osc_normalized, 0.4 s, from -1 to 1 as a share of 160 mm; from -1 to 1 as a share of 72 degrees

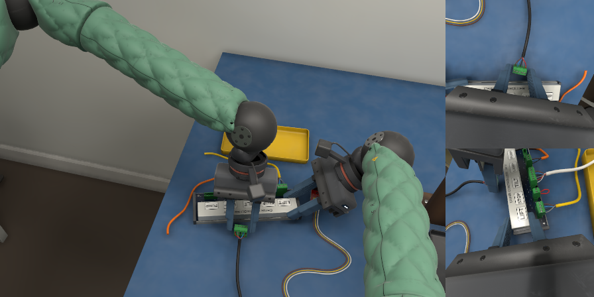R 822 179 29, -66 26 -70, 36 93 1, 34. L 708 180 31, -19 -29 -94, -85 53 0, 33. Camera 496 -177 728, 28 59 -75, 91 -42 1

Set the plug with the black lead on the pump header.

[0.000, 0.000, 0.000, 0.000, 0.000, 0.000, 0.98, -0.007, -0.010, -0.045, 0.000, 0.000, 0.000, 0.40]
